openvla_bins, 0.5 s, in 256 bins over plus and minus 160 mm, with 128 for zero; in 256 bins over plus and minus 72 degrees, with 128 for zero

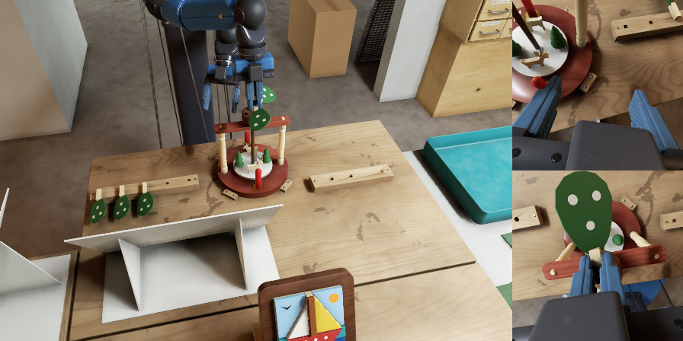R -4 -173 1014, 4 82 57, -98 15 -14, 11. L -111 -193 1205, -12 99 6, -98 -13 13, 78. Base. Camera 1735, 0 -71 -71

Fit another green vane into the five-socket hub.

128 131 130 128 128 128 0 128 128 128 128 128 128 212 128 128 128
